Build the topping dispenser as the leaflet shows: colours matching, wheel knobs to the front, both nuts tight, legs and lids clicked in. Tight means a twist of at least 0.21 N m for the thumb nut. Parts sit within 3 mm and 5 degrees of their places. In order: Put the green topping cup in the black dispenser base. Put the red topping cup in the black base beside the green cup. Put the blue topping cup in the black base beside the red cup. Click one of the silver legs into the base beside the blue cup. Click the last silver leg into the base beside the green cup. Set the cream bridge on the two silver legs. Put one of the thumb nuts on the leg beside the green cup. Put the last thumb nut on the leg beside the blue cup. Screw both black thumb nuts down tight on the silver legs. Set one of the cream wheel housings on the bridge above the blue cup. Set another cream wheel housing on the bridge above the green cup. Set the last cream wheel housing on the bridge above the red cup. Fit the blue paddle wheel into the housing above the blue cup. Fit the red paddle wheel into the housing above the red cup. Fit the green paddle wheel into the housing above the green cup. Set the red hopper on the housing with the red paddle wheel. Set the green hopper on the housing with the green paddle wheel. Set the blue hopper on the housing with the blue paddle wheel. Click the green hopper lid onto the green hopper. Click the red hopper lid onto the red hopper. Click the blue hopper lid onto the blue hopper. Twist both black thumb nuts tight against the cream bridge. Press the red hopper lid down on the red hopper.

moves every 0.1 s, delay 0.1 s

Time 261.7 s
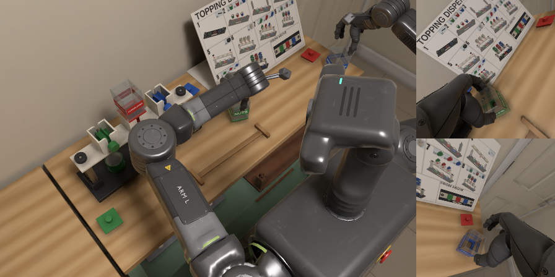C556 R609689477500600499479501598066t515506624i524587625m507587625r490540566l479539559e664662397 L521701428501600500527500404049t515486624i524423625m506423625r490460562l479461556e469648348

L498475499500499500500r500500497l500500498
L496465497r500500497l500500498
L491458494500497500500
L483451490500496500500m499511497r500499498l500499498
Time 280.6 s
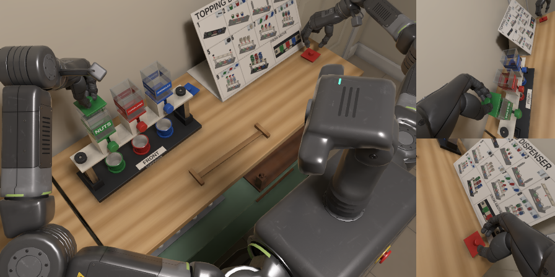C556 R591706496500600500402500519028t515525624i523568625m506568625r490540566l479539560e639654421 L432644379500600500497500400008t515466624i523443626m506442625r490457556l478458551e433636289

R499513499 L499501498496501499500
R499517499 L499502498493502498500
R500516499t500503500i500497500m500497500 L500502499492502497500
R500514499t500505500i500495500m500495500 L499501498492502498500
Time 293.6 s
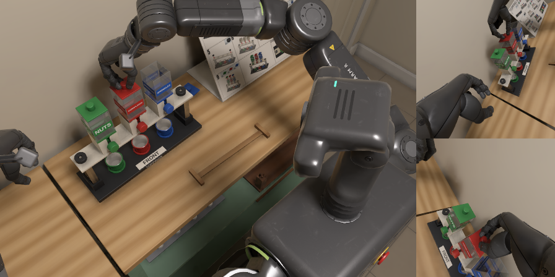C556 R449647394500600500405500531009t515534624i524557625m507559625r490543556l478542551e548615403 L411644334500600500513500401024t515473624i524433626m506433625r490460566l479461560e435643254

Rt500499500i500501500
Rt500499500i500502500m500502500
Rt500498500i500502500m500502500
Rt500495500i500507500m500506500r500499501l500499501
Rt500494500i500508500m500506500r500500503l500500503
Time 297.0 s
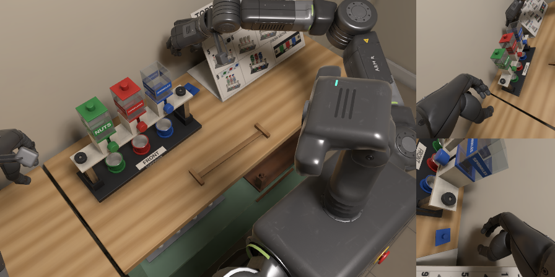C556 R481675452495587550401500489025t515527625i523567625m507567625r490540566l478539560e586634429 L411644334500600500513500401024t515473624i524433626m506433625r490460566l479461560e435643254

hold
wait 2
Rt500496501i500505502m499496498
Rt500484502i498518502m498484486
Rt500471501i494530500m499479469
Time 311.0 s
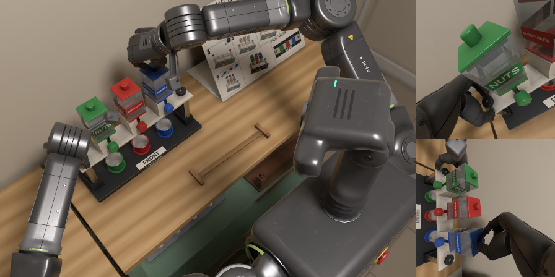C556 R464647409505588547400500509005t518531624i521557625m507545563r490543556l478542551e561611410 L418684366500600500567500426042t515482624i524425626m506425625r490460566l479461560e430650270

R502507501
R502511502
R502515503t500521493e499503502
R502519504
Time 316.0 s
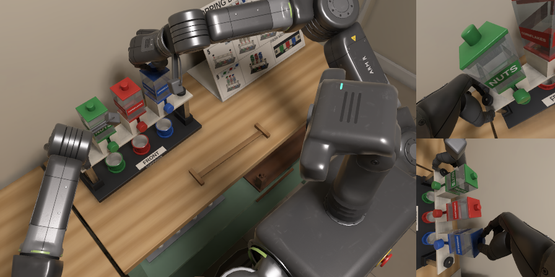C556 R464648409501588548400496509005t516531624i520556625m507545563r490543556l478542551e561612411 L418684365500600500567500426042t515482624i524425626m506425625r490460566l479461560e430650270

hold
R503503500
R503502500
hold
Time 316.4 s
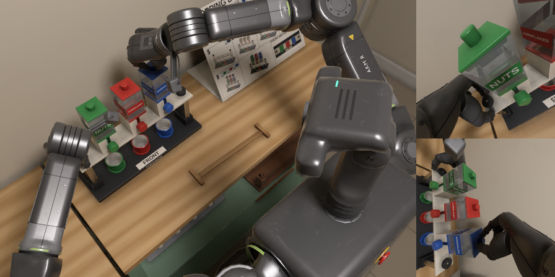C556 R463648409501587549400496509005t516531624i521556625m507545563r490543556l478542551e561612411 L418684366500600500567500426042t515482624i524425626m506425625r490460566l479461560e430650270

R501501501
hold
R503502499
R504503498t500515495i498485494
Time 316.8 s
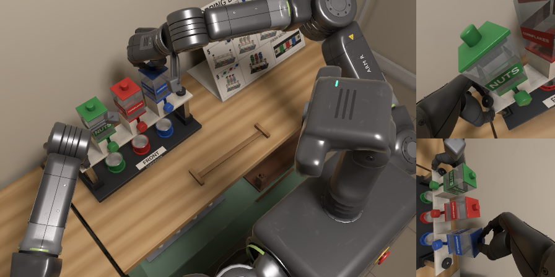C556 R463647409501587549400496509005t516531624i521556625m507545563r490543556l478542551e561612411 L418684366500600500567500426042t515482624i524425626m506425625r490460566l479461560e430650270

R504503498t500505499i499495499
Rt500499500i501500500
Ri502501500
Rt500498500i501502500
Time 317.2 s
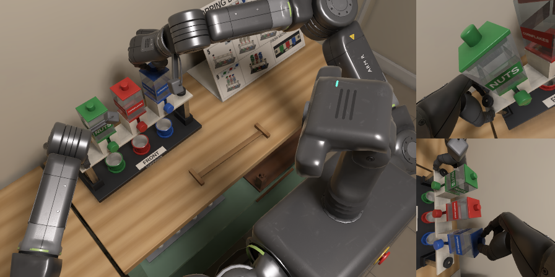C556 R464648409501587549400496509007t516529625i520557626m507545563r490543556l478542551e562612411 L418684366500600500567500426042t515482624i524425626m506425625r490460566l479461560e430650270

Rt500498500i501502500
Rt500495500i501508500m500499502r500499501l500499501
Rt499495500i498511500m500499505r500500503l500500503
Rt499497500i497513501m500498507r500498506l500499504
Rt499497500i494512501m500499507r500499504l501498506
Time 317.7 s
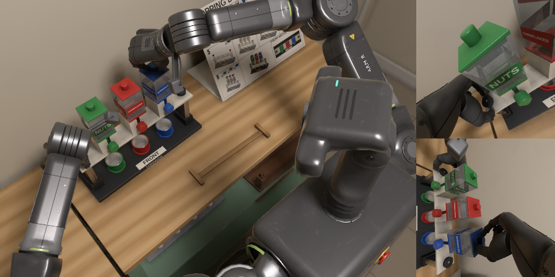C556 R464648409501587549400496509014t515525624i520564625m507544566r490543558l478542553e562612411 L418684366500600500567500426042t515482624i524425626m506425625r490460566l479461560e430650270

Rm500500506r500498506
Rt501500500i496502500m500501505r500499505l501498504
Rt501506499i500495499m500500502
R503501500t502513497i502487497m500500499r500500499l501500499
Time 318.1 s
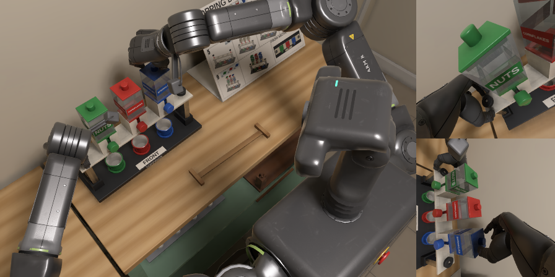C556 R464648409501587549400496509019t514524624i514573626m507543573r490540564l478539558e562612411 L418684366500600500567500426042t515482624i524425626m506425625r490460566l479461560e430650270

R505500500t502519495i503481495m500500497r500500497l501500497
R504492500t502517495i502483495m500500497
R503483500499500500500t502510498i501491498m500500497r500500497l501500497
R501478500495501501500t501502500i501498500m500500497r500500497
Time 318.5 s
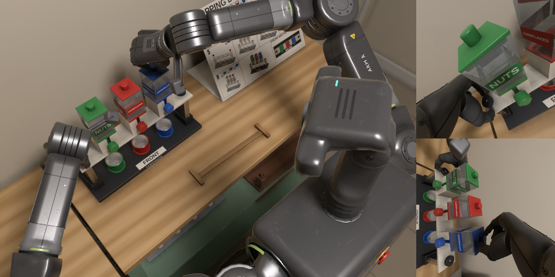C556 R465647409501588548400497509003t515535622i516562623m507543571r490540563l479539556e562611411 L418684366500600500567500426042t515482624i524425626m506425625r490460566l479461560e430650270

R502480500490502501500t500498501i500502501m500500497l500500498
R502485502485504501500i500502501m500500497r500501498l500501498e499500500
R502488504482504501500t499500500i499500500m500501498l500501499
R501492504480505501500t500498500l500501500
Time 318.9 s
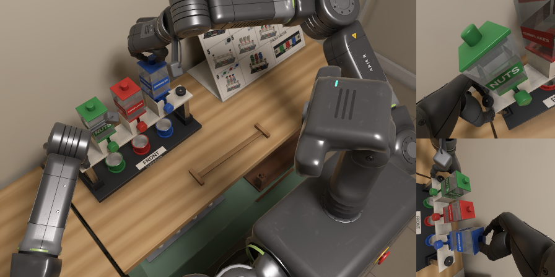C556 R465641409502593536401497513006t515533623i516564625m507543567r490541560l479540554e562611411 L418684366500600500567500426042t515482624i524425626m506425625r490460566l479461560e431650269

R501495503480505502500t500493501i499504501m500500503r500500503l500499503
R501498502481505502500l500499503
R502498502484504502500m500498505
R502499502487503501500m499499504r500500502l500500502
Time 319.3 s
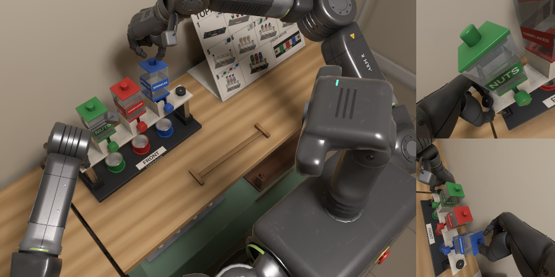C556 R465639409502599513402499518013t515528624i515567625m507544569r490541562l479539556e562614413 L418684366500600500567500426042t515482624i524425626m506425625r490460566l479461560e431650270

R502498502491502501500r500500502
R502499501495501501500m500500502l500500502
Rm500501502r500500502
Rr500500502l500500502
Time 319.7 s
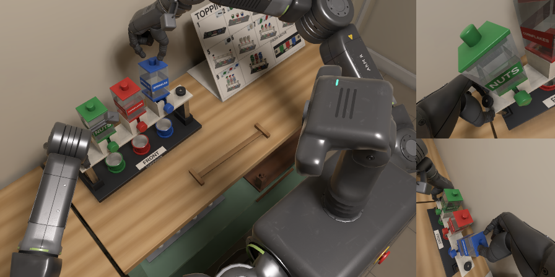C556 R465639409501600500402501521015t515526624i515568626m506542572r490541564l478539558e562617414 L418684366500600500567500426042t515482624i524425626m506425625r490460566l479461560e431650269

hold
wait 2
Rt500499500i500501500m500500501
Rt500491502i500511502m499501512
Rt500478502i501522502m498510532
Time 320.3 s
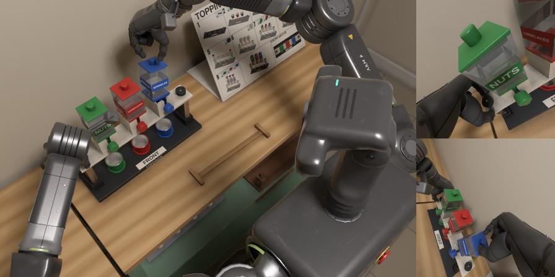C556 R465639409500600500402500521018t515524625i515571626m506543576r490541566l478539560e562617415 L418684366500600500567500426042t515482624i524425626m506425625r490460566l479461560e431650269

Rt500471500i505529499m498538547
Rt500472497i505521498m500560538
Rt500481497i506516497m502553519
Ri505508498
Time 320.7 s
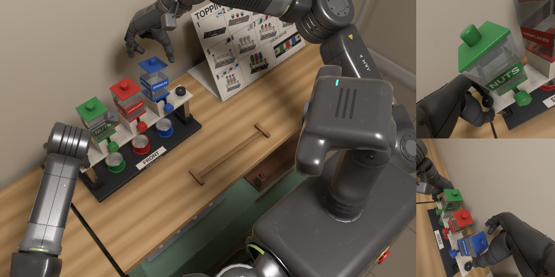C556 R465639409500600500402500521092t515492624i520601626m505596626r490541566l478539560e562617415 L418684366500600500567500426042t515482624i524425626m506425625r490460566l479461560e431650269

Ri504505499m501510500
Rm500503500
R502499501498500501500t500504501i501492501m500493500
R502500503496501501500t500510501i500486501m500488500
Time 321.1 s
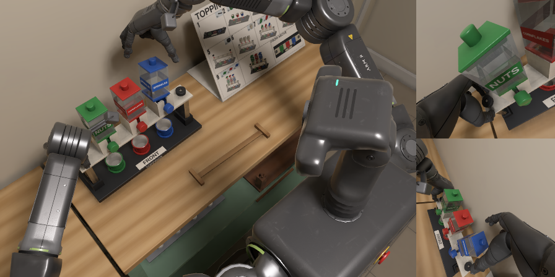C556 R465639409500600499402500521096t515489623i524604625m506605626r490541566l478539560e562617415 L418684366500600500567500426042t515482624i524424626m506425625r490460566l479461560e431650269

R502500506494501502500t500515501i500486501m500489500
R502501508493501503500t500513500i500489500m500488500
R503501510492500503500t500511500i500489500m500488500
R503501510491500503500t500512500i500489500m500488500
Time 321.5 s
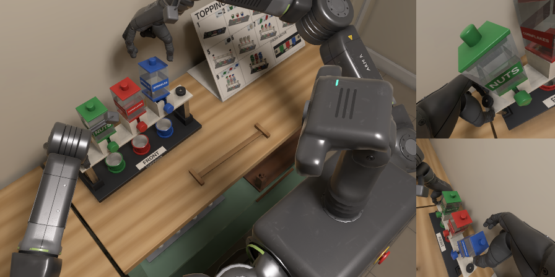C556 R465640411498600492403499522071t515504624i524588626m506591626r490541566l478539560e563619416 L418684366500600500567500426042t515482624i524424626m506425625r490460566l479461560e431650269

R502500508491500503500t500513500i500489500m500488500
R502501506493501502500t500511500i500488500m500488500
R502500505495501501500t500510500i500489500m500488500
Rt500509500i500494500m500494500
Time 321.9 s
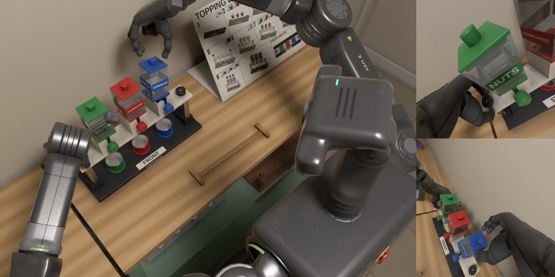C556 R465640414495598481403499523039t515519624i524572626m506573626r490541566l478539560e564623419 L418684366500600500567500426042t515482624i524424626m506425625r490460566l479461560e431650269

Rt500503500i500496500m500495500
Rt500503500
Ri500497499m500497499
Rt501509498i499495499m500495498r500500498l501500498
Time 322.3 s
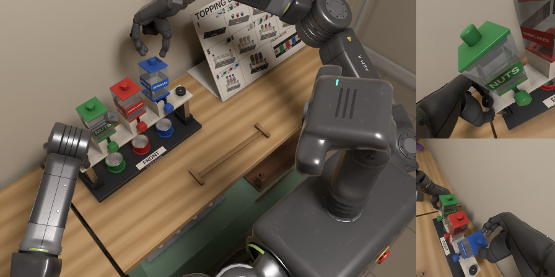C556 R465640414494598480403499523031t515523624i524568626m506569626r490541566l478539560e564623419 L418684366500600500567500426042t515482624i524424626m506425625r490460566l479461560e431650269

Rt500502500i500499500m500499500r500499500l501500500
Ri500502500m500501500r500500501
Rm500502501l500500501
Ri500502500
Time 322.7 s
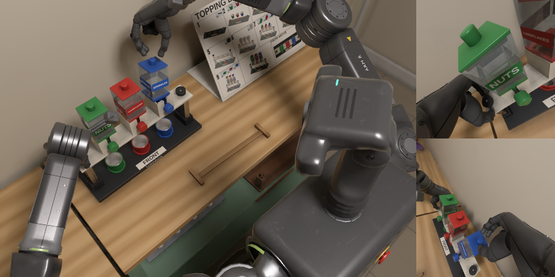C556 R465640414495598480403499523027t515526624i524568625m506568625r490540566l479539560e564623419 L418684366500600500567500426042t515482624i524424626m506425625r490460566l479461560e431650269

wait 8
R501504500
R500509500499500500500
R499512499499500499500
R500511499t500503500i500498500m500497500e499503501
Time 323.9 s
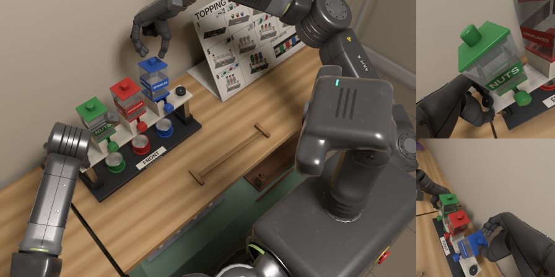C556 R465643414495598479403500523028t515526624i524568625m506568625r490541566l479539560e564625420 L418684366500600500567500426042t515482624i524424626m506425625r490460566l479461560e431650269

R500510498t500506500i500496500m500495500e500502501
R501509498i500496500m500495500e503503502
Rt500505500i500496500m500495500
R502502499t500505500i500496500m500495500
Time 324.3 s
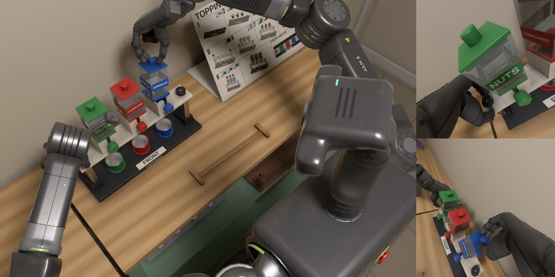C556 R464646413495598479403500523019t515530625i524565625m506564625r490541566l479539560e564625420 L418684366500600500567500426042t515482624i524424626m506425625r490460566l479461560e431650269

Ri500495500m500495500
Rt500505500i500495500m500499500
Rt500506499i500495500m500500499
Rt500507499i500501500
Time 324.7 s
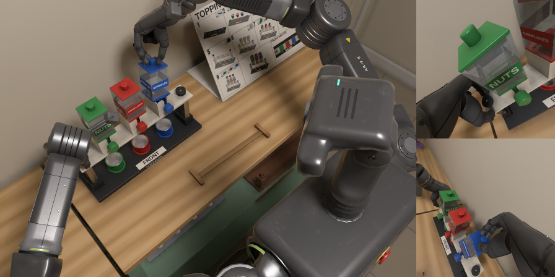C556 R464646413495598479403500523013t515533625i524561626m506561626r490541566l479539560e565625420 L418684366500600500567500426042t515482624i524425626m506425625r490460566l479461560e431650269

Rt500504499i500498499m500498499
Rt501509497i499494498m500494498r500500499l500500499
Rt501515495i498490497m500490497r500500497l500500497
Rt502521492i497488496m499489495l501500497
Rr500500497
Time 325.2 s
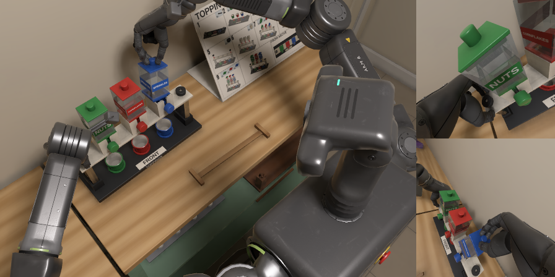C556 R464647413495598479403500523010t515535625i524559625m506560625r490541565l479539559e565625420 L418684366500600500567500426042t515482624i524425626m506425625r490460566l479461560e431650269

Rt502521492r500500497l501501497
Rm500491496
R501500500r500500497
R501497500r499500497l500500498
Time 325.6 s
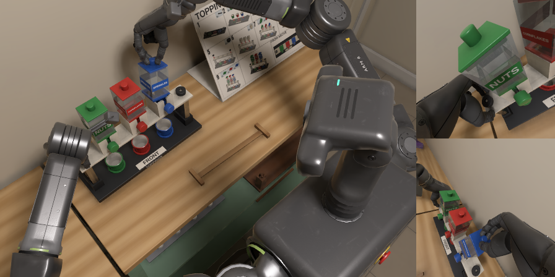C556 R464647413495598479403500523009t515536624i523559625m505560625r491540561l479540555e565625420 L418684366500600500567500426042t515482624i524425626m506425625r490460566l479461560e431650269

R502495499
R502492499r500501497l500500498
R502491499
R502493499501500500500
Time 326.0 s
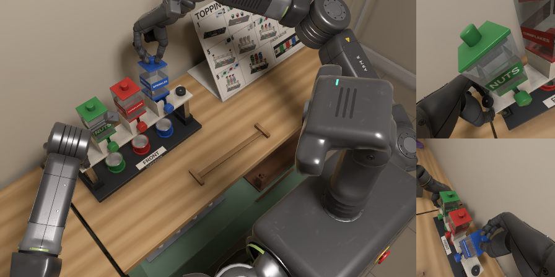C556 R464645413496598479403500523009t515536624i523559625m506560625r490541558l479540552e564625420 L418684366500600500567500426042t515482624i524425626m506425625r490460566l479461560e431650269

R502495498502500500500r499501499l500501499
R503496497504500500500
R503496495506499500500
R503496494508499499500r500501499l500501499
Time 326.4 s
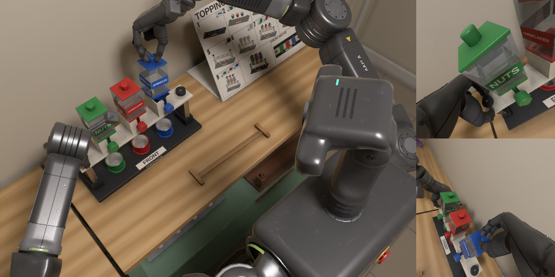C556 R465644412496599484403500523009t515536624i523559625m506560625r490542557l478541551e564623419 L418684366500600500567500426042t515482624i524425626m506425625r490460566l479461560e431650269

R503497493508499499500
R503498493508499499500
R503499494508498499500
R503500494507498499500
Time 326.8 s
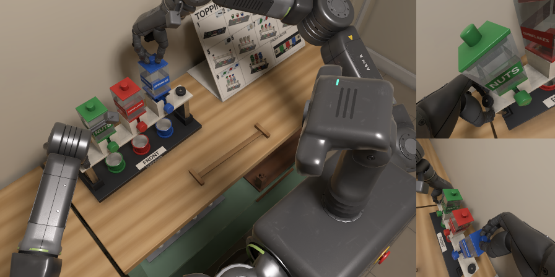C556 R465643410497600493402499521009t515536624i523559625m506560625r490543556l478542551e564621418 L418684366500600500567500426042t515482624i524424626m506425625r490460566l479461560e431650269

R502500495505499499500
R502500496503500500500
R502499498502500500500
hold
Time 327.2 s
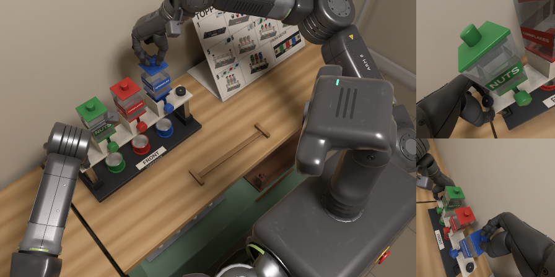C556 R465644409498600500402498520009t515536624i523559625m506560625r490543556l478542551e564619417 L418684366500600500567500426042t515482624i524424626m506425625r490460566l479461560e431650269

hold
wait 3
R499500503498499498500
R497502505495499496500
R495503507493499495500
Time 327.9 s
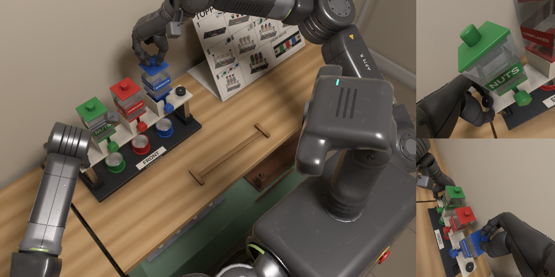C556 R465644410500600498402500519009t515536624i523559625m506560625r490543556l478542551e562620416 L418684366500600500567500426042t515482624i524424626m506425625r490460566l479461560e431650269

R496503506494499495500
R498503504496499497500
R501503501
R501502501
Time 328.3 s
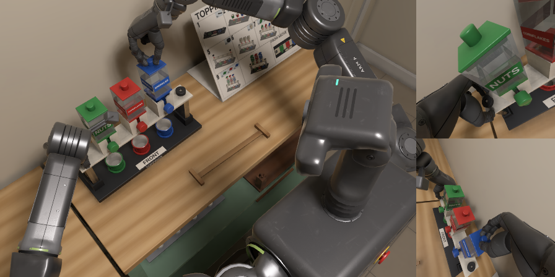C556 R463645411506599492402507518009t515536624i523559625m506560625r490543556l478542551e559621415 L418684366500600500567500426042t515482624i524424626m506425625r490460566l479461560e431650269

R500501502501501501500
R502501499503501503500
R506502494506500505500e515497506
R510502492507500506500e519494507
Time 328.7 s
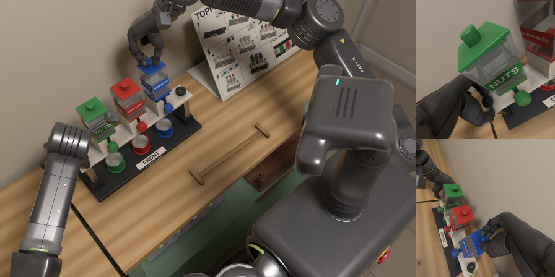C556 R463647411504600493402505519009t515536624i523559625m506560625r490543556l478542551e561622417 L418684366500600500567500426042t515482624i524424626m506425625r490460566l479461560e431650269

R510502493506500506500
R507502495
R503502497
R501501499
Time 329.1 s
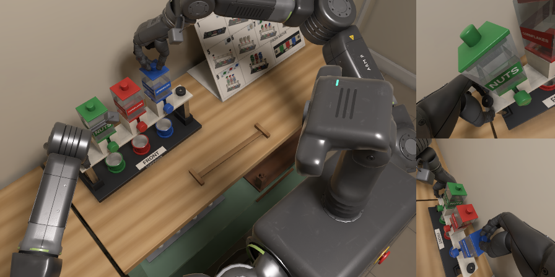C556 R465648409497600500402497519009t515536624i523559625m506560625r490543556l478542551e566621418 L418684366500600500567500426042t515482624i524424626m506425625r490460566l479461560e431650269

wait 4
R501500499
hold
Rt501515495i499492497m500493497
R502501500t500505498i500497499m500498499
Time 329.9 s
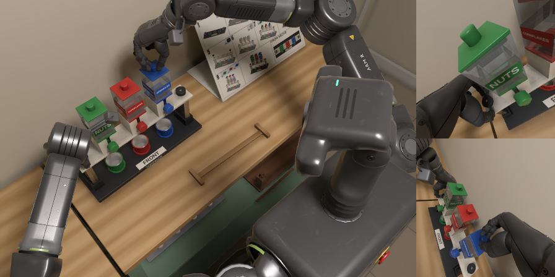C556 R465648409497600500402497519009t515536624i524559625m506560625r490543556l478542551e566621418 L418684366500600500567500426042t515482624i524424626m506425625r490460566l479461560e431650269

Rt500499500i500501500m500501500
Rt500499500i499502500m500501500
Rt500498500i499502500m500502500
Rt500497500i500502500m500502500
Rt500493500i500505500m500506500r500499501l500499501
Rt501488500i500509500m500509500r500497503
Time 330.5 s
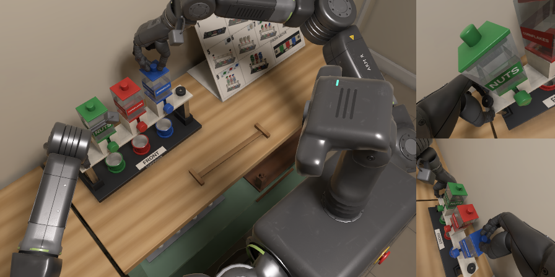C556 R465648409497600500402497519014t515534624i523562626m506563625r490543556l478542551e566621418 L418684366500600500567500426042t515482624i524424626m506425625r490460566l479461560e431650269

Rt501487500i500506500m501506500r500498506l501498505
Rt500488500r500499504l501499504
Rt500491500r500500503l501498504
Rr500500502l500499505
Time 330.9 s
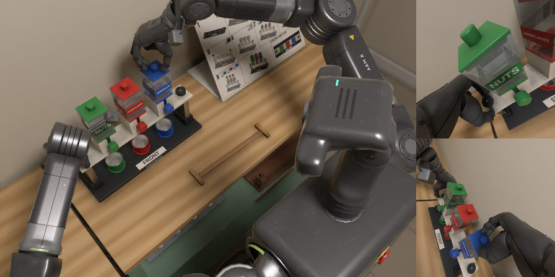C556 R465648409497600500402497519032t515522624i523569625m506569625r490540561l479540555e566621418 L418684366500600500567500426042t515482624i524424626m506425625r490460566l479461560e431650269

Rt500498501i500499500r500500505
Rt500510499i500495499m500496499r500500502l500501502
Rt501519497i499492498m500492498r500501498l501501498
Rt502521496i499491498m499491497r500500497
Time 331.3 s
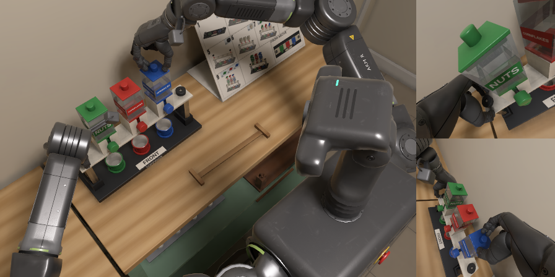C556 R465648409497600500402498519023t515527623i523565625m506566624r490540564l478539558e566621418 L418684366500600500567500426042t515482624i524424626m506425625r490460566l479461560e431650269

Rt500497502i500504501m500503501r500500502l500500501
Rt499489503i501508502m500507502r500500502l500500502
Rt499486503i501509501m500508502r500500502
Rt499488502i501504501m500503501r500500502l500500501
